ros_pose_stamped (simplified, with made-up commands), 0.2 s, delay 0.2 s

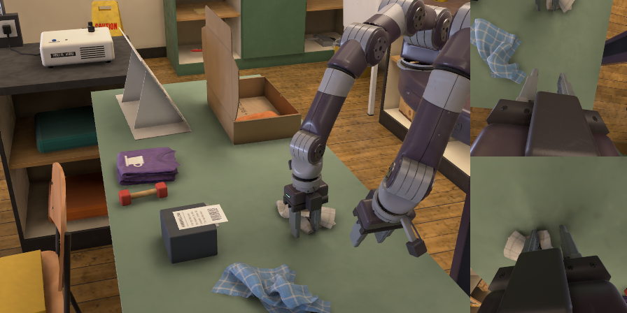R 483 68 15, -3 -1 -100, 98 18 -3, 43. L 449 309 151, 0 -50 -86, -100 0 0, 41. Base. Camera 924 1137 815, -22 -86 -47, -97 25 -1
right_pose: {position: {x: 0.4830, y: 0.0684, z: 0.0154}, orientation: {x: -0.640, y: -0.768, z: 0.014, w: 0.005}}
right_gripper: {position: 0.0429}
left_pose: {position: {x: 0.4489, y: 0.3090, z: 0.1512}, orientation: {x: 0.681, y: -0.684, z: 0.185, w: 0.184}}
left_gripper: {position: 0.0410}
base: {forward: 0.0000, left: 0.0000, turn_left: 0.000}

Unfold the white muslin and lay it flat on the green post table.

right_pose: {position: {x: 0.4822, y: 0.0694, z: 0.0108}, orientation: {x: -0.640, y: -0.768, z: 0.014, w: 0.005}}
left_pose: {position: {x: 0.4490, y: 0.3091, z: 0.1511}, orientation: {x: 0.681, y: -0.684, z: 0.185, w: 0.184}}
base: {forward: 0.0001, left: 0.0001, turn_left: 0.000}
